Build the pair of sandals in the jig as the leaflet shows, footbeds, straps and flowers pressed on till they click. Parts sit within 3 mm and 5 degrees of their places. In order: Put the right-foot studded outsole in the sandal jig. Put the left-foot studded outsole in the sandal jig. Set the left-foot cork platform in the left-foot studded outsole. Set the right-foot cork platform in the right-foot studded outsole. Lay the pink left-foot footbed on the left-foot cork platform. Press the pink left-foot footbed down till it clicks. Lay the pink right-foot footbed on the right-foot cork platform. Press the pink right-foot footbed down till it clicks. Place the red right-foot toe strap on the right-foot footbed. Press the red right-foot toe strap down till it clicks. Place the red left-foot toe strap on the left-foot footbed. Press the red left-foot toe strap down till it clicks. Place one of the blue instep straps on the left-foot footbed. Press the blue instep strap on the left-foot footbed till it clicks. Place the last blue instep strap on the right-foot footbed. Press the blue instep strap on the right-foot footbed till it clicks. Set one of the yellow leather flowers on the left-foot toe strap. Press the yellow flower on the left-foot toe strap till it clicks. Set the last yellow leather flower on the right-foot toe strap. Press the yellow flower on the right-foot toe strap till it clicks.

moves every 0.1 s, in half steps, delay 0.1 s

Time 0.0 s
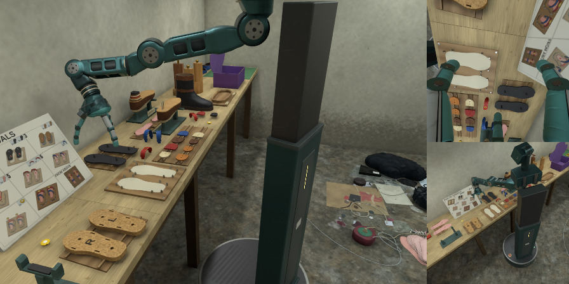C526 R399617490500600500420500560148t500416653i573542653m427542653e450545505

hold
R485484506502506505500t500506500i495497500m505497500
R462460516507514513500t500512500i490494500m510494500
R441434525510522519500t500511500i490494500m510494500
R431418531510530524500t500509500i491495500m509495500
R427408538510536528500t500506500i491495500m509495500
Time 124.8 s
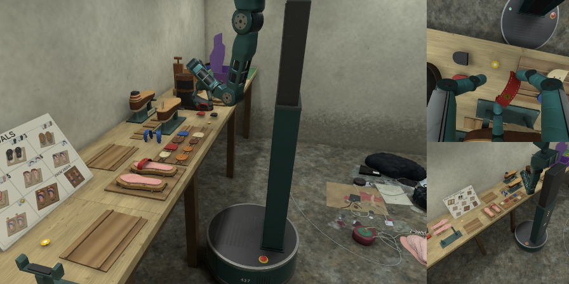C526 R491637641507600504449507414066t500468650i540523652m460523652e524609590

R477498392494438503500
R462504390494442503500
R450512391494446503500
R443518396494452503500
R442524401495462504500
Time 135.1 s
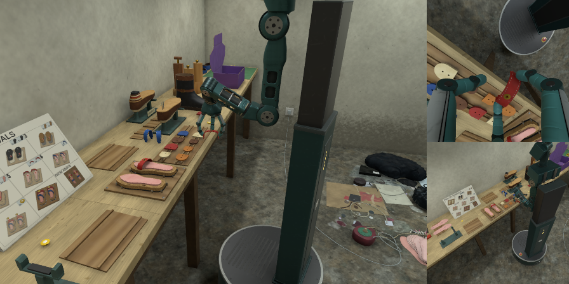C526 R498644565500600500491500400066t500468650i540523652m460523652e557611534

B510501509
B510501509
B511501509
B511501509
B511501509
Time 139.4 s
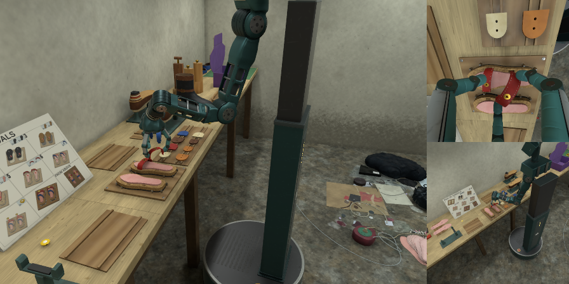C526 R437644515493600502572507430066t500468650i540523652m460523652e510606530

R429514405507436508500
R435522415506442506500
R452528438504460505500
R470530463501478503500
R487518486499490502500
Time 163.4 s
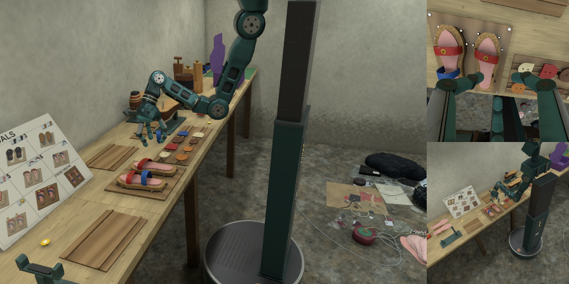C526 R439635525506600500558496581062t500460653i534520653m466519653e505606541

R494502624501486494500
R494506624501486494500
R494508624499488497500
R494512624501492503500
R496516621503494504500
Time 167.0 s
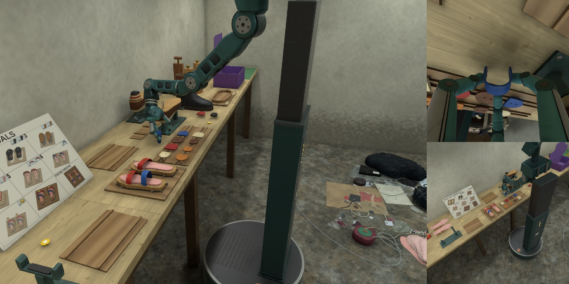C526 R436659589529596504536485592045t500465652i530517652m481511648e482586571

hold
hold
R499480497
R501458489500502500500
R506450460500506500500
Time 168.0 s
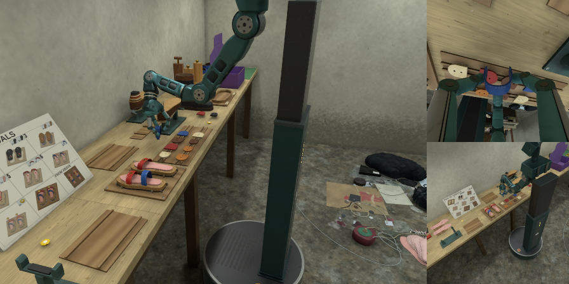C526 R440645570528596502545485588040t500466652i530517652m486508647e492597560

R517488398498516499500
R517492398498516499500
R517494398500516500500
R519498399500516500500
R519502399498514499500
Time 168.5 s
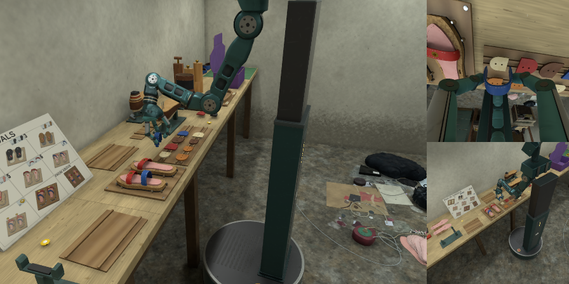C526 R444642541528596497558485580040t500466652i530517652m486508647e500604547

R516506399498514499500
R516514404498514499500
R515522413498514499500
R511526438500510500500
R506524464
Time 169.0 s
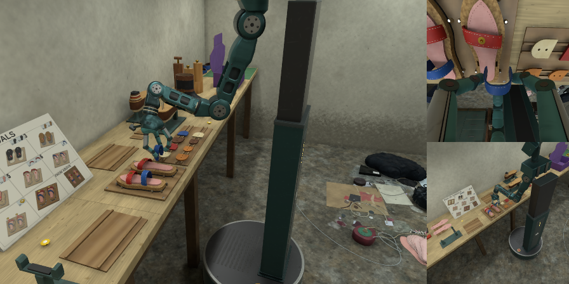C526 R449645514528596493568485572040t500466652i530517652m486508647e507606539

R503516486
hold
hold
hold
R500502500499500502500
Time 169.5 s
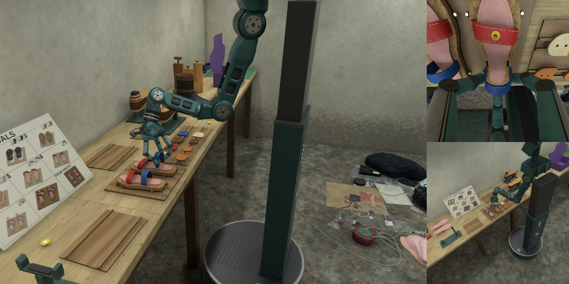C526 R450648510528596493569485570040t500466652i530517652m486508647e509607537

R500506500499502502500
R498510499499502502500
R497512501
R500510500499500502500
R500510500
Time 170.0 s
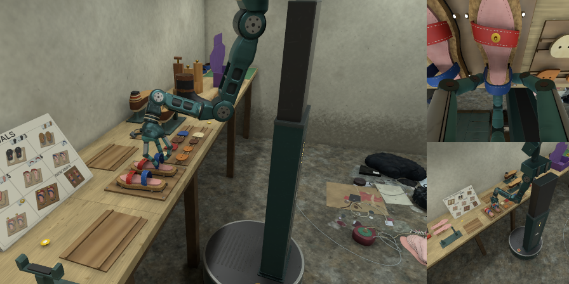C526 R449650510527596492570486570040t500466652i530517652m486508647e510607537

R500512500
R500512500
R500510500
R500508500
hold
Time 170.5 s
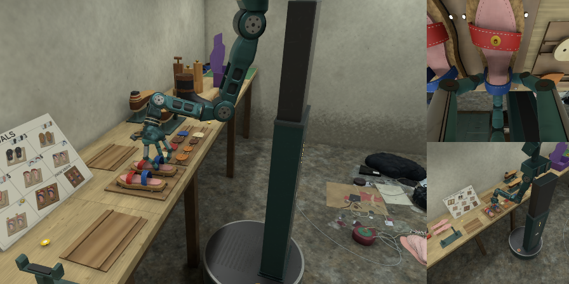C526 R449653509526596492570487570040t500466652i530517652m486508647e511607538

R500502500
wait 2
Rt500511497i487492496
Rt500504499i496497499
Rt500499500i501500500
Rt500499500m499501500
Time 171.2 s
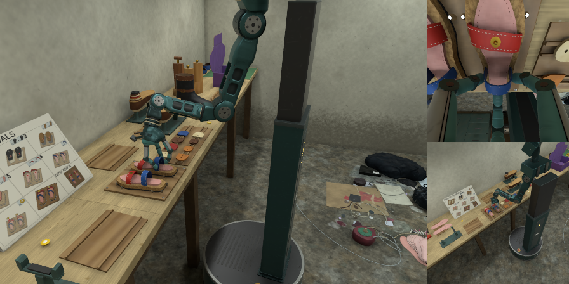C526 R449654509526596492570487570040t500465652i531518652m486508647e511607538

Rt500498500i501501500m498501500
Rt500498500i501501500m497502501
Rt500494500i504503500m492505502
Ri505503500m484509504
Rt500497500i503502500m484509504
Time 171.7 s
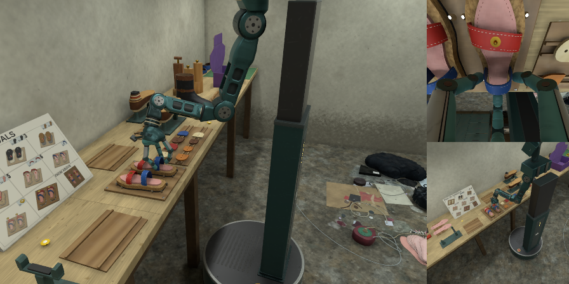C526 R449654509526596492570487570048t500461652i534519653m483510648e511607538

Rt500501500i500500499m488507503
R502498501i499499500m493504502
R502490501t500501500
R500480500
R498468499
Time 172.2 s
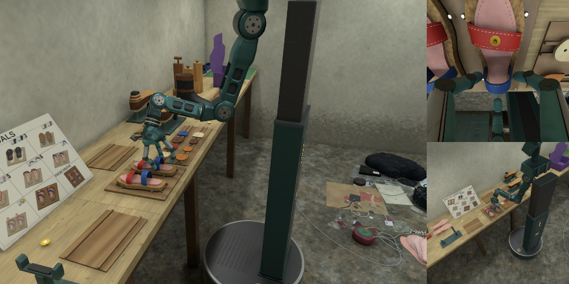C526 R450653510526596492570487570064t500459652i536521652m466520652e511607538

R500462500t500503500i498499500m503498500
R500464500t500508500i493496500m508496500
R500472500t500512500i490494500m511494500
R500484500501500503500t500512500i490494500m511494500
R497494501502500505500t500512500i490494500m511494500
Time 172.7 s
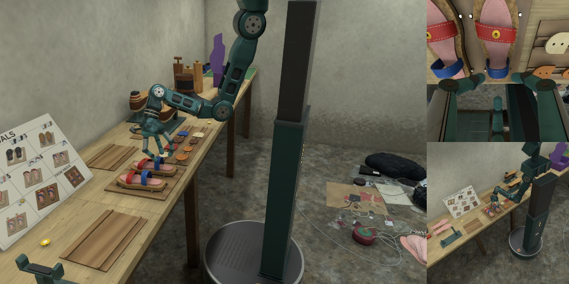C526 R449644510526596492570487570050t500467653i530517653m472516653e509607537

R497500501503500511500t500512500i489494500m511494500
R497500501505500516500t500511500i489494500m505497500
R499500502506500519500t500505500i495497500m505497500
R497500501506500519500t500503500i495497500m504498500
R497504501506500519500t500504498i495497497m506496497
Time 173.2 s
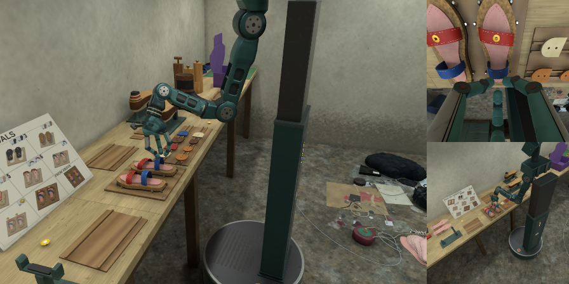C526 R448644510514599495572493569018t500484653i516509653m484509653e514608537

R497506501507500517500t500501500i498499500m502499500
R499510502504500514500
R500512500502500508500m499501501
R500514500
R500516500
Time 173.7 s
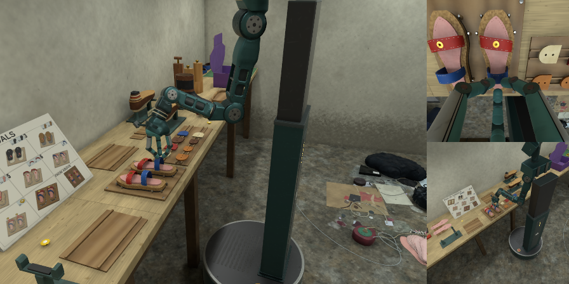C526 R447646510501600500572500569013t500485653i513508653m487507653e520610538

R502520501500500500500
R504526500
R504530500i500500501
R504534500
hold
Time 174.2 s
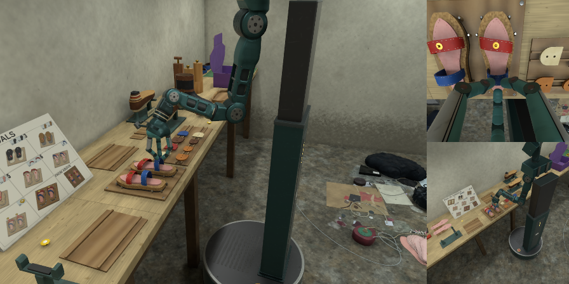C526 R447647510497600499572502569013t500485652i513507651m487507653e522610538

hold
R504512502i500500502
R506486501
R518452505
R532420513t500498500i502501500m497501500
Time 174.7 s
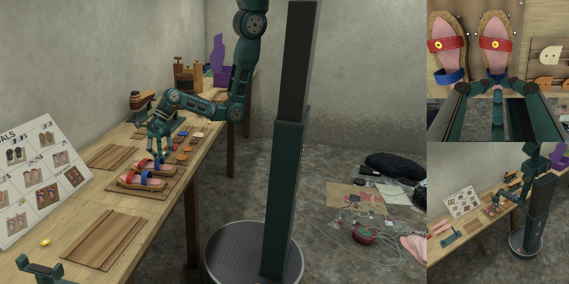C526 R448646510499600500572501569013t500485653i513507653m487507653e522610538

R557424522t500492500i507504500m493504500
R571444525t500487500i512507499m488507500
R559468521t500489500
R541488520
R527500538
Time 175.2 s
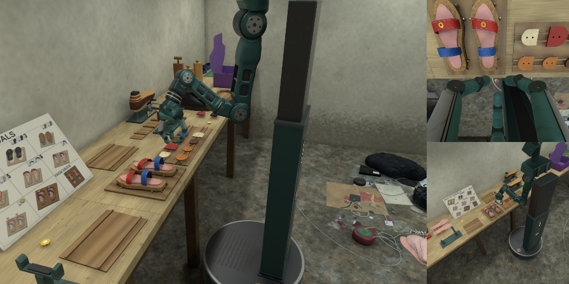C526 R462630515499600500572501569035t500473653i522513652m478513652e527610540

R519506561t500499500
R522510589500502500500
R528512613500504500500
R528512620500506500500
R527514622501506498500
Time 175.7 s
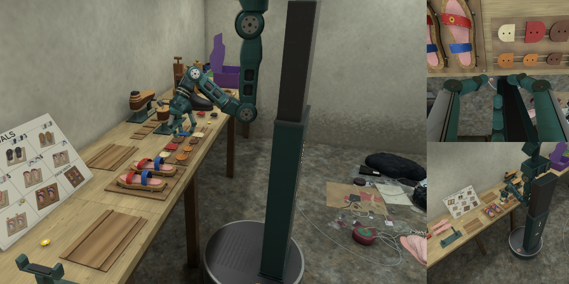C526 R469631535499600499573501568041t500471653i525514652m475514653e536611542

R527516622503508499500
R527518622503508499500
R529518623504510502500
R529518623503512504500
R529518623504514505500
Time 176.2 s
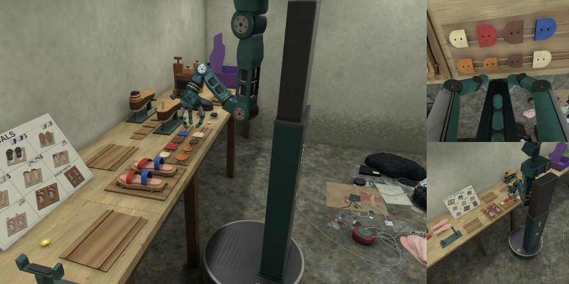C526 R477635568498600499578502562041t500471653i525515652m475514653e535611542

R529518623506516506500
R529520623507516504500
R527522622506514501500
R527522622504512497500
R526522623501508494500
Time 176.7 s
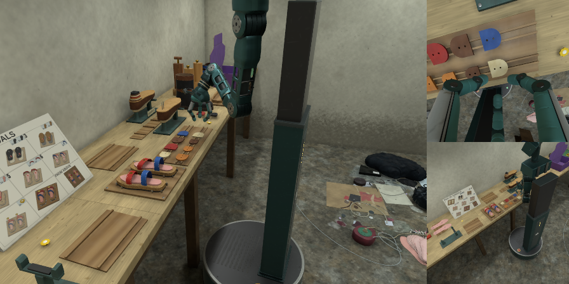C526 R485641601494600503586504551041t500471653i525515652m475514653e529610554

R526524623498504492500
R527528622495502493500
R527530615497504494500
R525530605499506497500
R518528580
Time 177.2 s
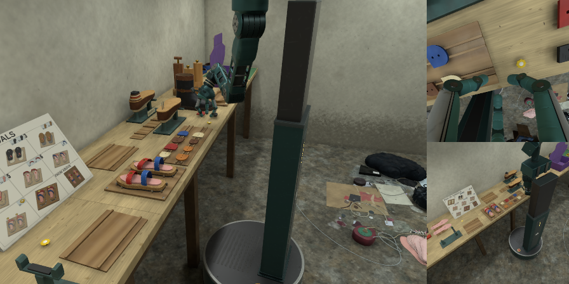C526 R493648634500600499589501546041t500471653i525515652m475514653e525601580

R513522552503502499500
R505512525
hold
hold
hold
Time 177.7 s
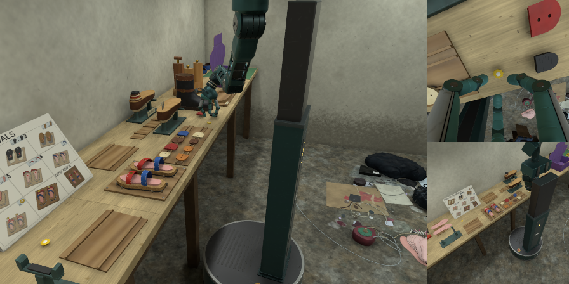C526 R496653647500600499590501544041t500471653i525515652m475514653e525595591

R500506500500494500500
R499512502500488500500
R497518501500480500500
R497522501500472500500
R497530501500474500500
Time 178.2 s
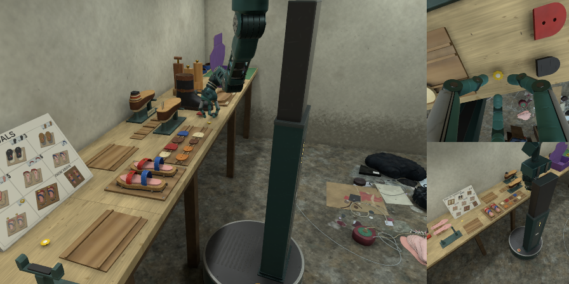C526 R495656647500600500585500552041t500471653i525515652m475514653e524594592

R499534502500480500500
R500530500500488500500
R500524500
R500518500
R500512500
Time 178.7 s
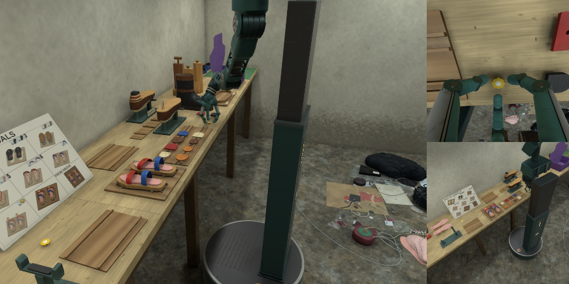C526 R495664648500600499576500565041t500471653i525515652m475514653e522590597

hold
hold
Rt500503500i498499500m503498500
Rt500509500i493496500m508496500
Rt500513500i490494500m511494500
Rt500511500i490494500m510494500
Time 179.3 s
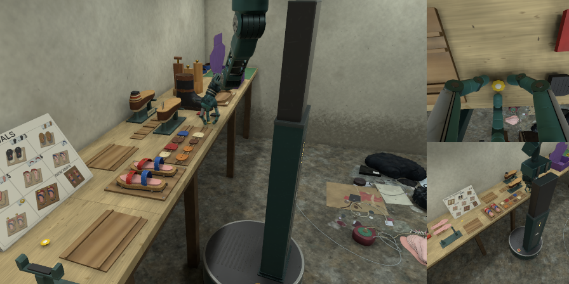C526 R495665648500600500576500565035t500474653i523513652m478513653e522589597

Ri496497500m505497500
Rt500503498i497498498m504498498
R500502500t500506496i493496495m508495495
Rt500509495i488493493m512493493
hold
